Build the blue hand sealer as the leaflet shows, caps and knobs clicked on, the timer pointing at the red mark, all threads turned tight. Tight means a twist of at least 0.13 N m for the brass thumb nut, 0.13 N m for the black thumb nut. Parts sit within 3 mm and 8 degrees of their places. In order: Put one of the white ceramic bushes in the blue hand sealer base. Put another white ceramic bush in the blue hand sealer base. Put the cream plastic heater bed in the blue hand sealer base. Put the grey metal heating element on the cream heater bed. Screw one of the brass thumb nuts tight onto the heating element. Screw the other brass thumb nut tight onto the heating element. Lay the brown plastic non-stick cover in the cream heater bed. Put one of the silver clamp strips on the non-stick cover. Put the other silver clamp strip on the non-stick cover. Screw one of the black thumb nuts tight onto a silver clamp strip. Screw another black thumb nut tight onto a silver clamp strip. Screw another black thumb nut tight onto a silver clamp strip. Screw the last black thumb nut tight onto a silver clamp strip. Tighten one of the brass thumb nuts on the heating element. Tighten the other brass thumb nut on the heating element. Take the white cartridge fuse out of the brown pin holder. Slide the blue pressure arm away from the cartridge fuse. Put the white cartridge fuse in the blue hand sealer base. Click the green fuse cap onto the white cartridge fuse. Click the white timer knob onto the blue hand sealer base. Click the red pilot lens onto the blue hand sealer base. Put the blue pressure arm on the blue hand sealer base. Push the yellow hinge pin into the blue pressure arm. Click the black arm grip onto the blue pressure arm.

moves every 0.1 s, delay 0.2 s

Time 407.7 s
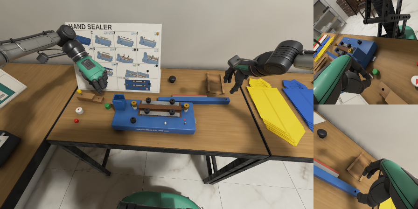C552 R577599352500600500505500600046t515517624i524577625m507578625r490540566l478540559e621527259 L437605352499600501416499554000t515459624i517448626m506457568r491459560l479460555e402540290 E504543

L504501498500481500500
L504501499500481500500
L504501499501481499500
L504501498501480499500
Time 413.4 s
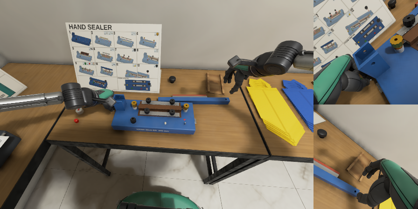C552 R577600352500600500505500600046t515517624i524577625m507578625r490540566l478540559e621527259 L448621340501600501481501402000t511457624i517449626m506456567r490459559l478460554e381540265 E504543

L486502489500503500500t505491497i502509497r500499499l500499500
L487502489499505500500t505492497i502508497
L488502489499508500500i501509497
L489502488500510500500t505491497i501510496l501500500
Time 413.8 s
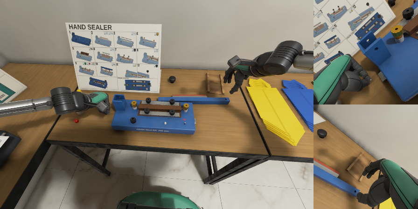C552 R577599352500600500505500600046t515517624i524577625m507578625r490540566l478540559e621527259 L443622336501600501478501402000t511457624i517449626m506456567r490458559l478459554e378539258 E504543

L488501487500512500500t505490497i501511496m500500499l501500499
L489501487499512500500t505488496i502511495m500500498r500500499
L491502489499510500500i502512495m500500497r500499498l500500498
L493502492500507500500t505490497i501509497
